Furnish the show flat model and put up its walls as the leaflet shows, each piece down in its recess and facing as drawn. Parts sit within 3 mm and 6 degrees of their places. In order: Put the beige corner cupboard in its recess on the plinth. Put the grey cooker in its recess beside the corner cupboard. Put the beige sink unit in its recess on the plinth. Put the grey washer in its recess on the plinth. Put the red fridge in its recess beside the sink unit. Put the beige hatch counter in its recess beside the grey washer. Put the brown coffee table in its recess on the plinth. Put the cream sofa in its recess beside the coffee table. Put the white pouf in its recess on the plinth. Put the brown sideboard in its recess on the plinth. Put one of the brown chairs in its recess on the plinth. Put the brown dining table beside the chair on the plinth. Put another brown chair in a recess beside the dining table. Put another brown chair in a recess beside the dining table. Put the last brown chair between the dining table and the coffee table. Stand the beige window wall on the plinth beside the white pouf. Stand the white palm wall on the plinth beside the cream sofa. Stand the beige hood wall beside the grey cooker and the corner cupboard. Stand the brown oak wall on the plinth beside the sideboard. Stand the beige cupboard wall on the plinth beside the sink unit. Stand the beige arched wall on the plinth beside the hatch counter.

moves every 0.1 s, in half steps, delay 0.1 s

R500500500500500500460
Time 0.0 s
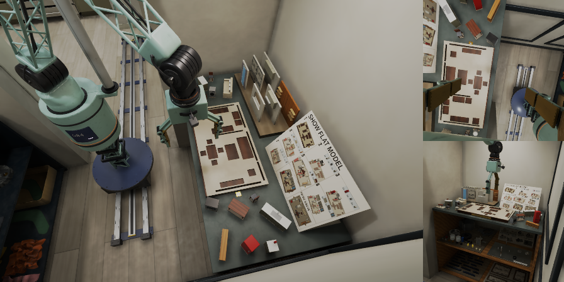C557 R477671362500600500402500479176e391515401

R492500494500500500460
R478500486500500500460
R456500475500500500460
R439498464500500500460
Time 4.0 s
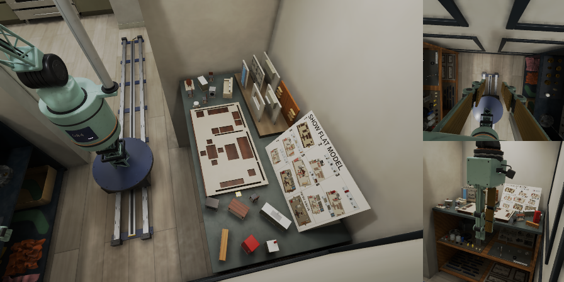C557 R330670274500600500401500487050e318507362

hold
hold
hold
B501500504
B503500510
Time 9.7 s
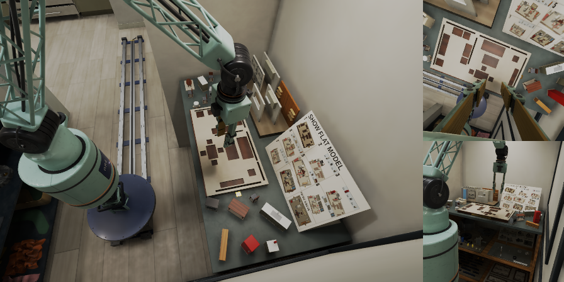C557 R511675362494600499550502414047e426517361

R549534397490454502500
R549534397490452502500
R552534396490452502500
R552532396488454502500
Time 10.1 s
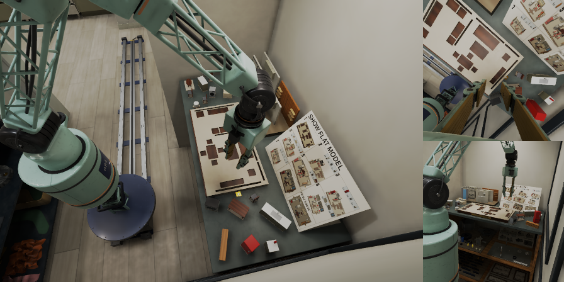C557 R521682341491599493576502435047e437526352

R552532396487454501500
R551532398487452499500
R551532398487452499500
R551532398487452499500
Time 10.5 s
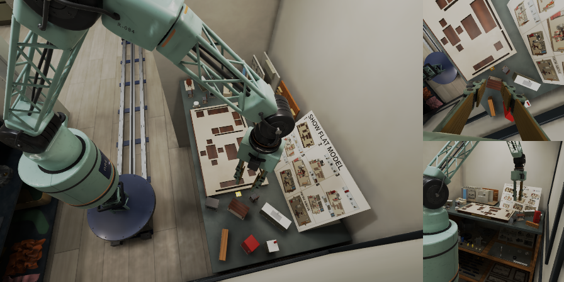C557 R532689320492599485593502463047e446535344

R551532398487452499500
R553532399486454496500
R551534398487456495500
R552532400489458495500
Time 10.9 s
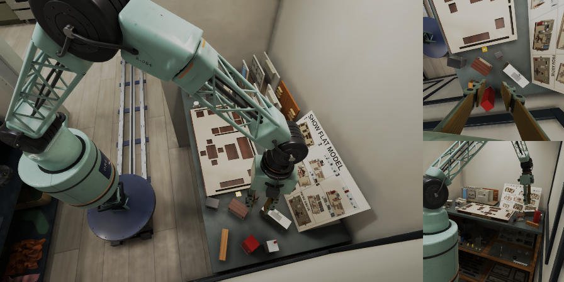C557 R542695299497598478600502495047e452543335

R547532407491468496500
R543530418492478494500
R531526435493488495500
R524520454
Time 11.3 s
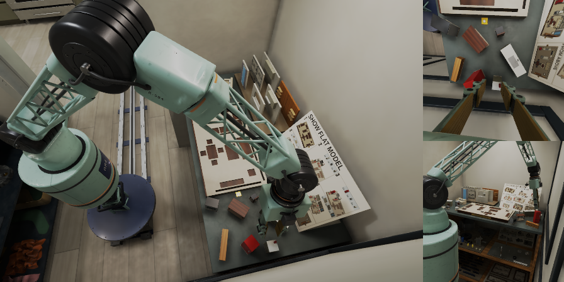C557 R551702281502597475599502515047e457551326

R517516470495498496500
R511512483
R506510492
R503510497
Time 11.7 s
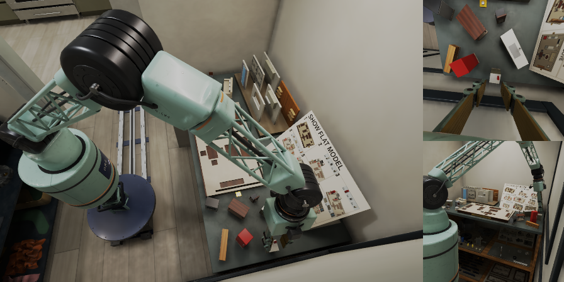C557 R554705275504596473599501516047e459554324

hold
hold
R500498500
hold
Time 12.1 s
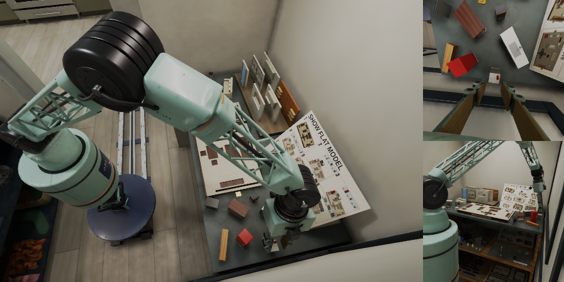C557 R554706275504596473599500516047e459554324

hold
hold
R500520500
R501540503
R502558501
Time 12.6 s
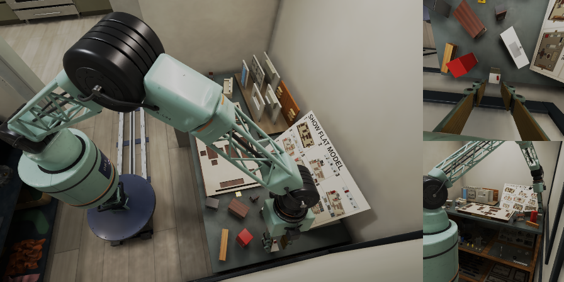C557 R554710275504596473599501516047e461556324

R502556501501500498500
R500548500
R499538502
R499522502
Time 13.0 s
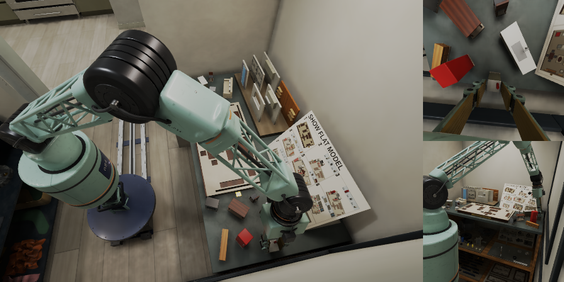C557 R554720275504596473599500516047e464562322

R499514502
hold
hold
R500500500500500500481
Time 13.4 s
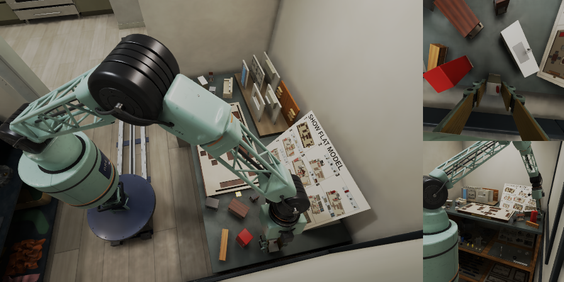C557 R554722275505596473599500516047e465563322

hold
hold
hold
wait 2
R500484504
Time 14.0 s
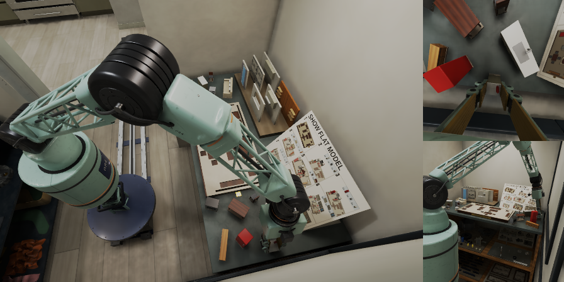C557 R554722275505596473599500516037e465563322

R499464513
R496440526
R494428541
R491422563501504503500
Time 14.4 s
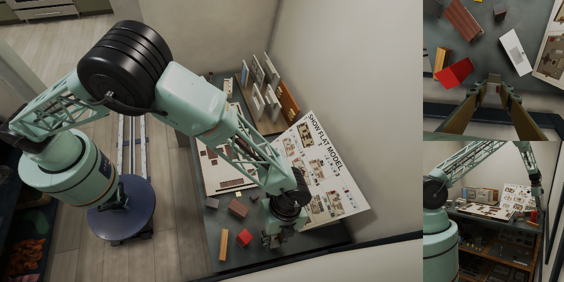C557 R553712280506596473599499517037e460555326

R487426583501508503500
R486444602501514503500
R484462610501524503500
R484484617500534504500
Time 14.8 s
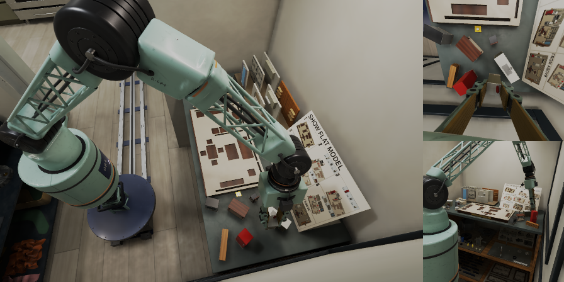C557 R551700296504596473600498510037e456547335

R485498619500540504500
R485506619501542503500
R484512621503542503500
R482514620504544502500
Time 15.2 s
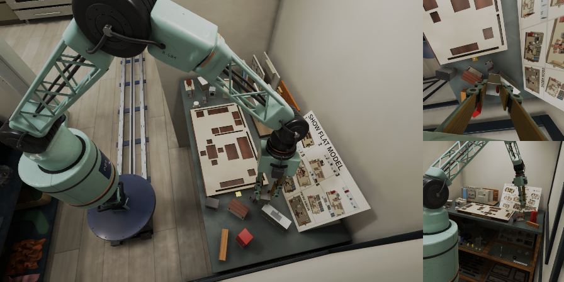C557 R547699323495596472598499478037e458546353

R484516621504544502500
R483512619504544502500
R482512620503542503500
R482514620503542503500
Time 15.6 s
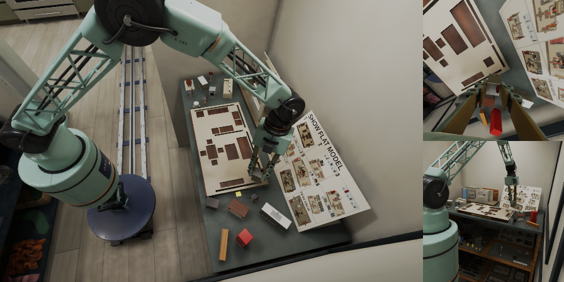C557 R544702347487596475587499450037e460549365

R484514621504544502500
R485514619504544502500
R485512619504544502500
R484514621504544502500
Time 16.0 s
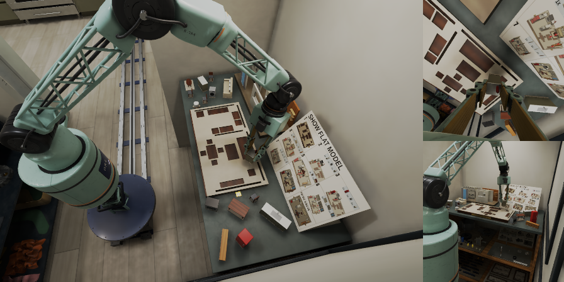C557 R540704372480596480568499426037e462553377

R482514620502544501500
R482514620504544502500
R484514621504542500500
R485514619504540500500
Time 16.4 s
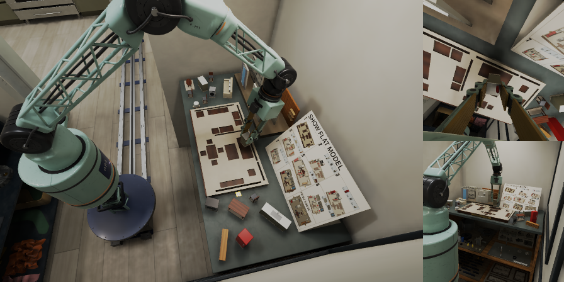C557 R537707393476596486545498411037e463556385

R483514619504538500500
R484518610504530502500
R487518599504520502500
R491516579504510502500
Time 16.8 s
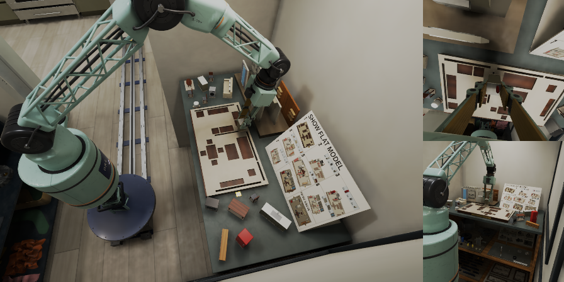C557 R534709416474596492524498403037e463560396

R492514560504506500500
R495514539
R497514523
R500510511
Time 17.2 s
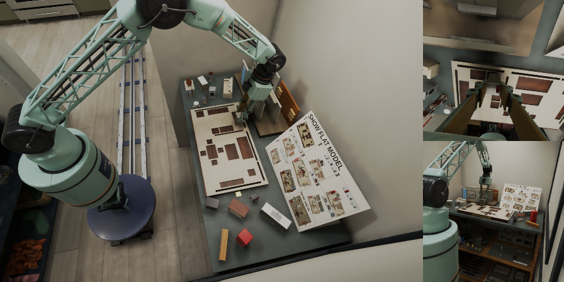C557 R532712428473596494520499402037e463563403

R500508504
hold
R500502500
hold
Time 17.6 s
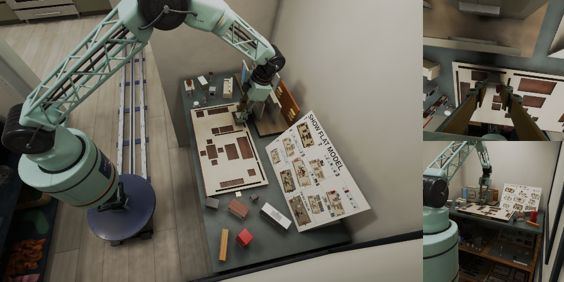C557 R533714428473596494520500402037e464564403

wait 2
R499502502
R497504501
R497506503
R499508502
R500508500
